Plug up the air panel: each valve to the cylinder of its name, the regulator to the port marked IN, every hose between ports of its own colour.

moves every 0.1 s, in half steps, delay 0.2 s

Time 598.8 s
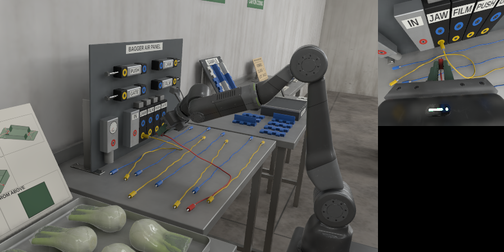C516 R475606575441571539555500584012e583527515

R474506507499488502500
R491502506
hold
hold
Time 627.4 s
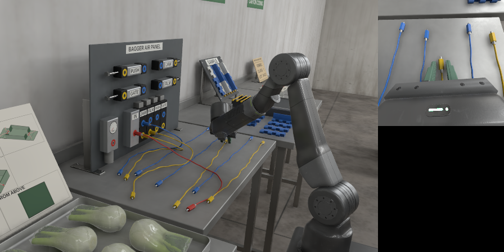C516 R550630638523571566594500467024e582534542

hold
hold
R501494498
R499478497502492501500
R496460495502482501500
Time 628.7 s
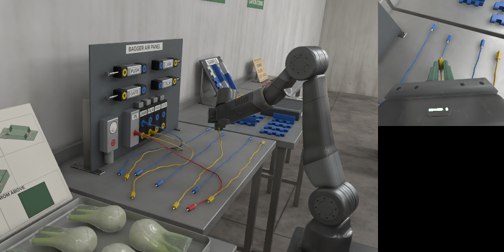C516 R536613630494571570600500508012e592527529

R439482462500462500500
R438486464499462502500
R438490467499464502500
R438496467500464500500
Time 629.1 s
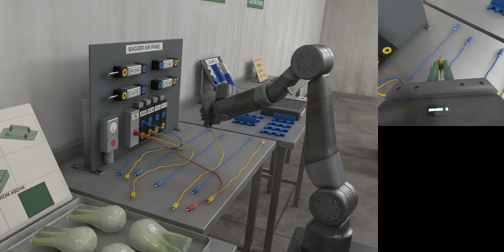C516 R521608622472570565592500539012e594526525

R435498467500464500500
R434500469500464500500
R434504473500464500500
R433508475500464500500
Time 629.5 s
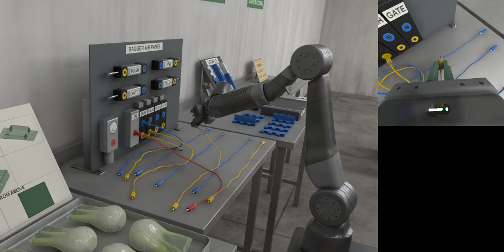C516 R509608616458571557581500559012e591526525

R433510478500464500500
R435512482500464500500
R440514490500466500500
R447512497500470500500
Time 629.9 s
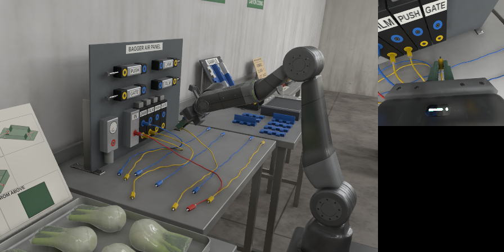C516 R492610611443571542559500580012e585529528

R463510502500478500500
R478506505500484500500
R491500503
R497500501
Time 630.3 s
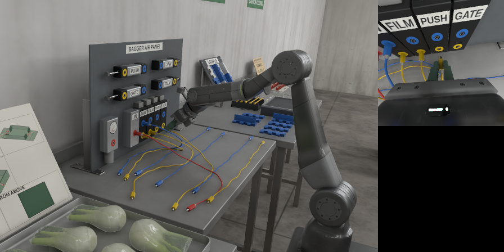C516 R483613611437571532546500589012e579532533

hold
hold
R496498502500498500500
R488498507
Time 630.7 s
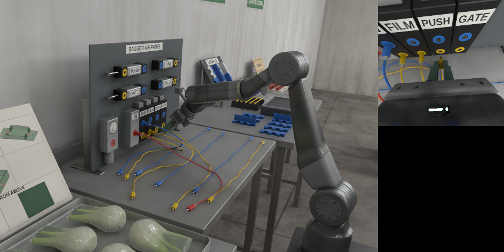C516 R482613612436571531544500590012e579532533

R486498507500498500500
R487498506
R487498506
R484498506
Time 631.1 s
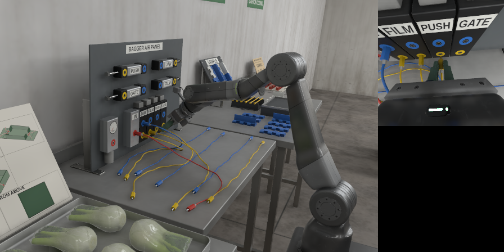C516 R480613613436571530542500591012e577534535

R481498507501500503500
R476500511503500507500
R472500513505500508500
R467500514505500508500
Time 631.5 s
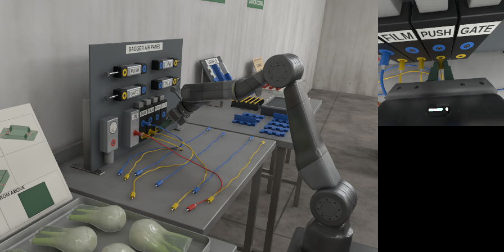C516 R478613614436571529542501591012e575535536

R470500514505502508500
hold
R484500506504500505500
R493498503503500502500
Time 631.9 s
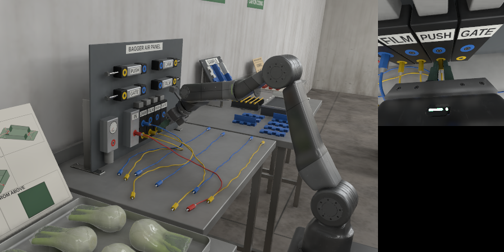C516 R477613615436571530542501591012e574536536

R500498500502500501500
R505498496500500500500
hold
hold
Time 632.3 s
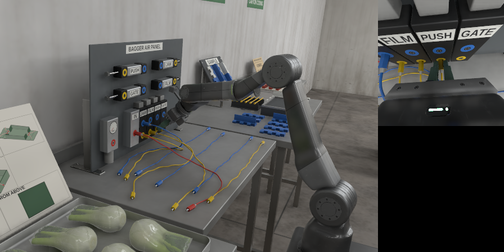C516 R477613615436571530542500591012e575535536

R505498496500500500512
hold
hold
R505498496
hold
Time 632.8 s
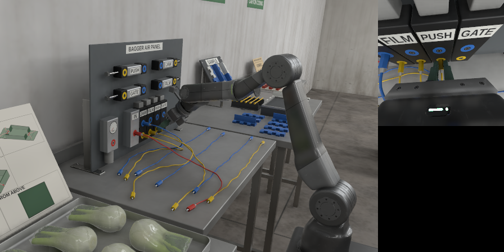C516 R477613614436571530542500591024e575535536

hold
R504496498
R516484494500508500500
R530470494500516500500
R546462503500524500500
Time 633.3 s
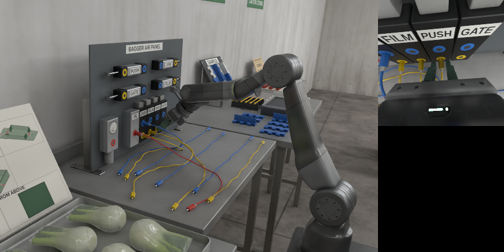C516 R478613614436571530543500590024e576534534

R555464522500532500500
R557468537500536500500
R555474548500536500500
R552482555500536500500
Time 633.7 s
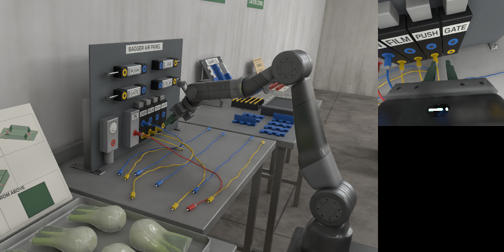C516 R488605617444571542560500580024e582530530

R552488560502536501500
R551494562502536501500
R548496562500536500500
R546500566501536498500
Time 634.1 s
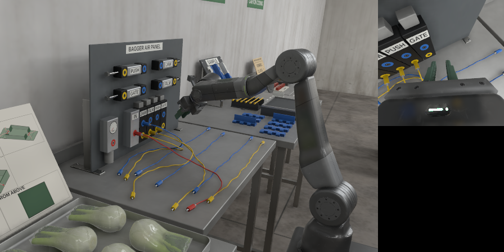C516 R501602631459571557581501558024e583531533

R544504564501536498500
R544508564500536500500
R544508564502536501500
R542510563502536501500
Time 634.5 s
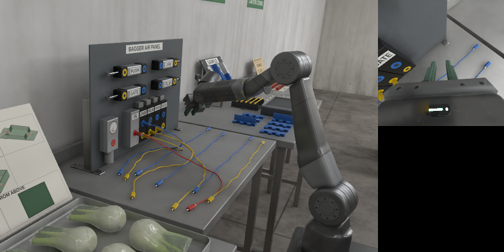C516 R509603643474571565593500537024e580534539

R541512562500536500500
R539516564500536500500
R539520564503536499500
R541522562503536499500
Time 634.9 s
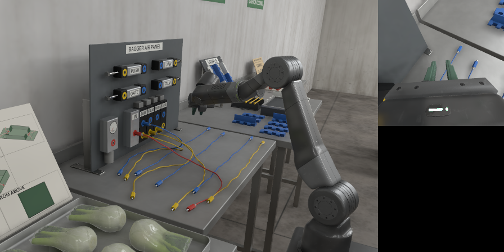C516 R519606660495571570600500507024e575540548

R540524560500536500500
R537528557500536500500
R534534553501536498500
R529542543501532498500
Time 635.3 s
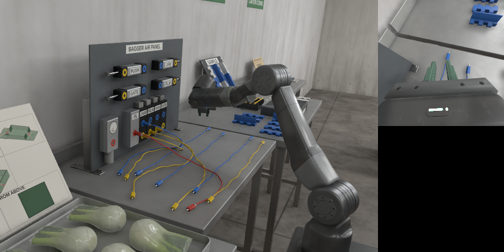C516 R526611672511571569599500483024e570550560

R523544531502528501500
R514536519502522501500
R506526509500516500500
R502512501
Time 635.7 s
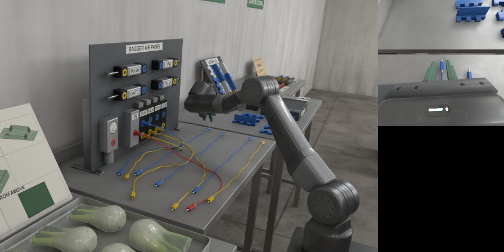C516 R532622681528571565591500459024e565561569

hold
hold
hold
R499512497
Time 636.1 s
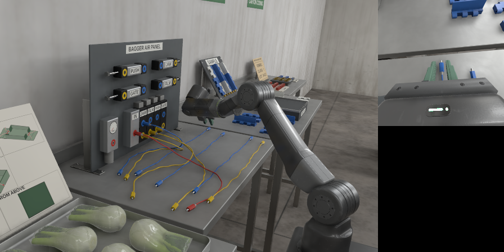C516 R533623682531571563590500456024e564563570

R499528497
R499532497
R501524498
R501514498
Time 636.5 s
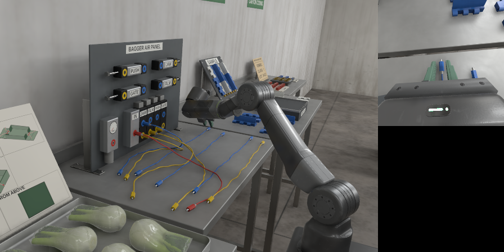C516 R532628682531571563590500456024e563564570

hold
R502498497500502500500
hold
hold
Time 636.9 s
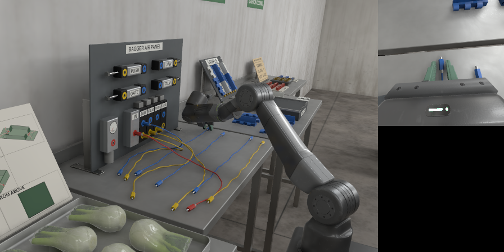C516 R532630682531571563590500456024e563565571

R499498497502500501476
hold
hold
hold
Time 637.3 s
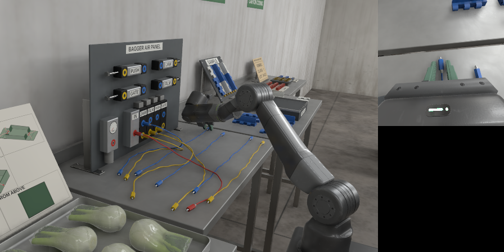C516 R532630682531571564590500456024e563565571

hold
hold
R502494497500498500500
R507476493500492500500
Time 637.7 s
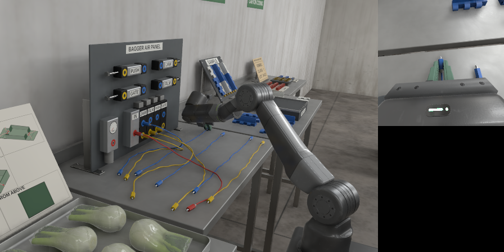C516 R532630682531571564590500456012e563564571

R512454486500486500500
R515436467500478500500
R516430446500470500500
R511430428500466500500
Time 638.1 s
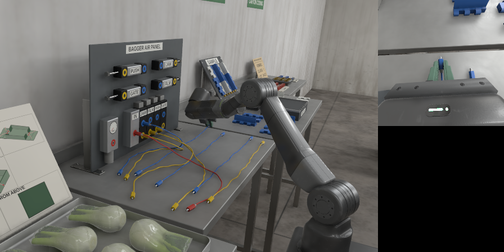C516 R534622678524571566594500465012e568556566

R505436420500464500500
R497442417500464500500
R491446415500466500500
R483452413498466499500
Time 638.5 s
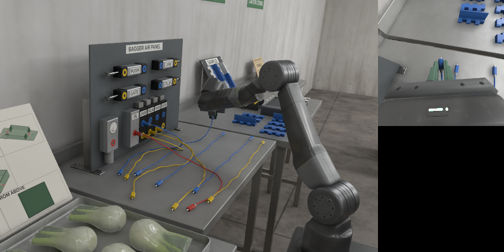C516 R535608662506570571600500492012e580538549

R478456409498464499500
R472460410499464502500
R466464409499464502500
R458470411500464500500
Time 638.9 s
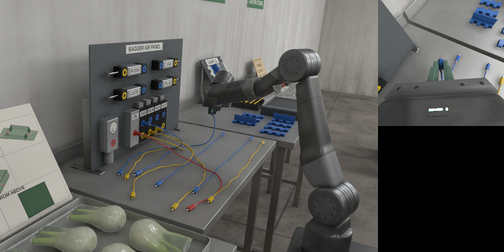C516 R530599643487570570598500518012e590528533

R454476413500464500500
R449482414500464500500
R442484417497464501500
R434490421497464501500
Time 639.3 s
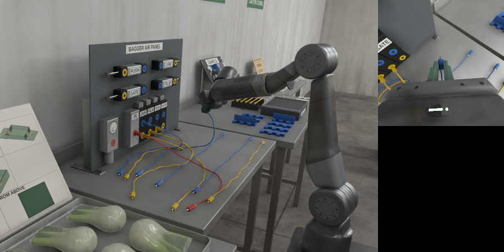C516 R520594624469570564590500544012e597524522

R431496426500464500500
R425504432500464500500
R421508439500464500500
R414514449500464500500
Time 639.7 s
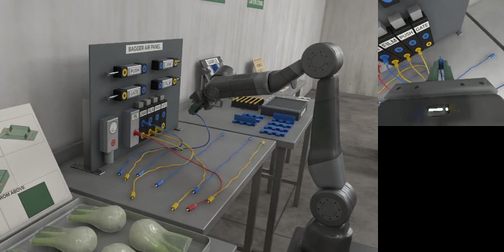C516 R502593607451571551572500569012e597524519

R413518458499464502500
R416524471499466502500
R424524484500470500500
R444520497500478500500
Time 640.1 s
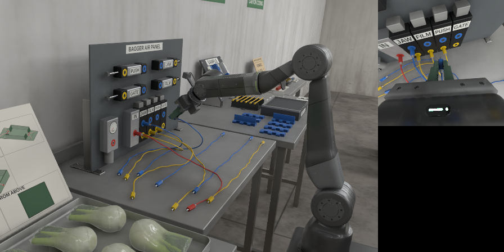C516 R486597599441571539555500584012e589526521

R465512506500484500500
R484504506
hold
hold
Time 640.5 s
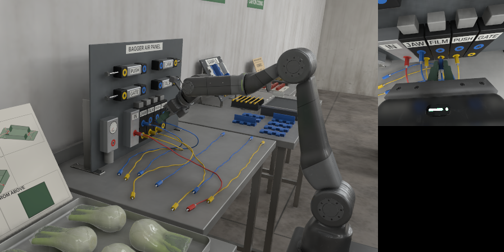C516 R476601600437571531544500590012e582529526

hold
hold
hold
hold
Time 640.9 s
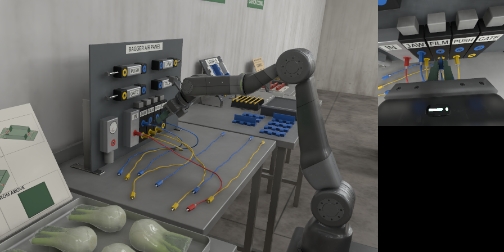C516 R477600600437571531544500590012e582529526

R503500499
hold
hold
hold
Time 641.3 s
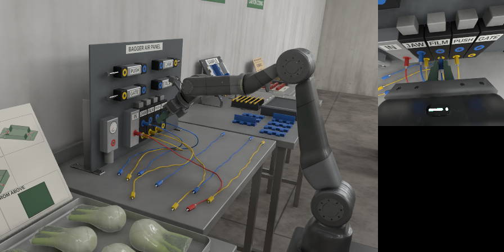C516 R477601600437571531544500590012e582529526

R493498503499498502500
R487498506
R486498507502498501500
R487498506
R487498506
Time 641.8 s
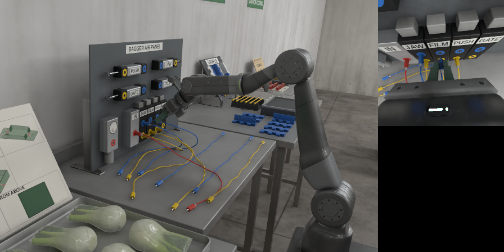C516 R475601601436571530543501590012e580530527

R484498506
R482498510501500503500
R478500512503500507500
R471500515
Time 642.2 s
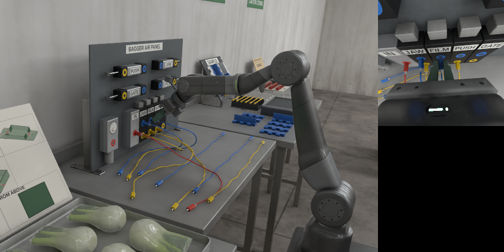C516 R472601602436571530542500591012e578532528

R467502517505502508500
R471502515
R475500512
R485500509504500505500
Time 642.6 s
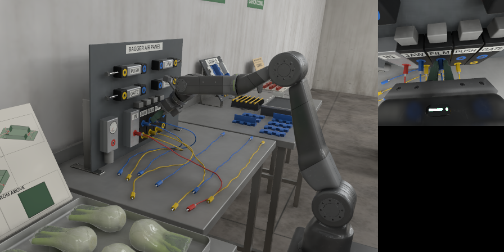C516 R471601602436571530543500590012e576533529

R492500505502500504500
R500498500502500501500
R506498499
R506498499500500500500
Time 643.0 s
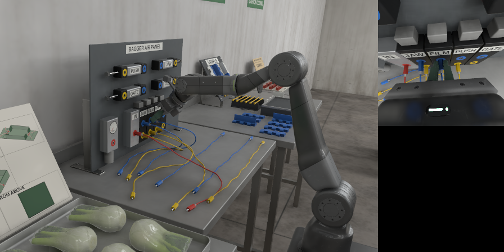C516 R471601602436571530543500591012e577532528

hold
hold
R504498498500500500512
hold
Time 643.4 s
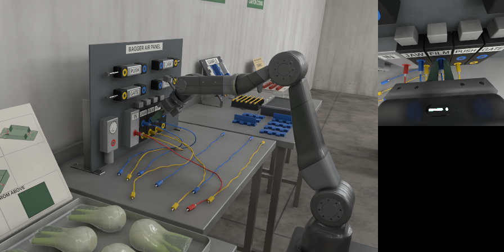C516 R471601602436571530542500591012e577532528

hold
hold
hold
hold
R504496498500502500500
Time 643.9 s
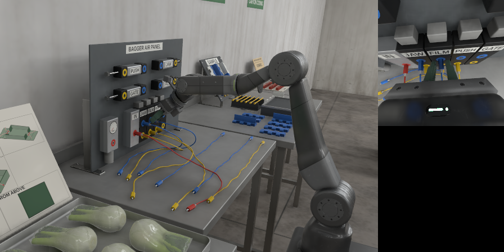C516 R471601602436571530542500591024e578532528

R519484493500506500500
R540470490500514500500
R568466499500524500500
R588476512500530500500
